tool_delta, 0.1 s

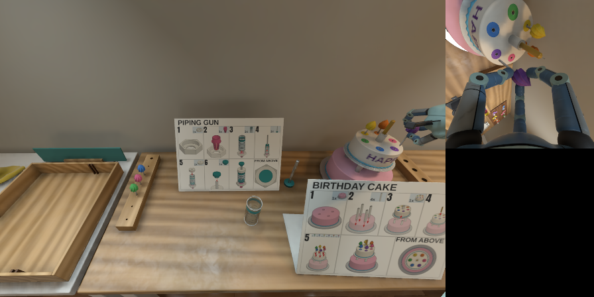R 605 339 463, 21 72 66, 39 -68 62, 25, tips 0 -21 146, 19 11 146, -17 10 146. Base. Head -6 42. Camera 1446, 0 67 74, 100 0 0

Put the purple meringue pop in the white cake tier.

R500498502498502502484t501507497i490494495m508496496 B500500500
